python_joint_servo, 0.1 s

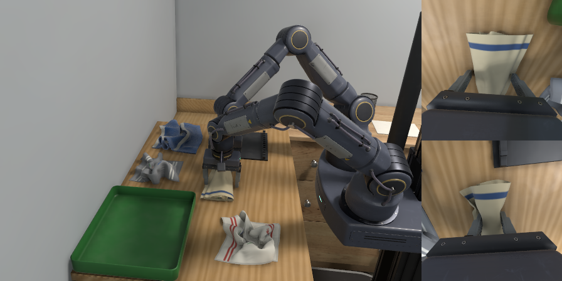R joints -22 50 -3 88 -22 51 -54, 500 -41 16, 0 0 -100, -100 1 0, 38. L joints 4 49 27 92 -37 51 -50, 500 53 16, 0 -21 -98, 100 -1 0, 91. Torso joints 486. Base. Camera 418 1105 706, 10 -88 -46, -99 -13 2
right.servo_j([-0.392, 0.873, -0.047, 1.534, -0.375, 0.898, -0.945])
right.gripper.move(0.038)
left.servo_j([0.073, 0.863, 0.471, 1.606, -0.652, 0.884, -0.869])
left.gripper.move(0.091)
torso.move(0.486)
base.move(0.000, 0.000, 0.000)

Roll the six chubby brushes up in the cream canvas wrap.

right.servo_j([-0.392, 0.876, -0.048, 1.534, -0.376, 0.896, -0.944])
right.gripper.move(0.033)
left.servo_j([0.072, 0.863, 0.471, 1.605, -0.652, 0.885, -0.869])
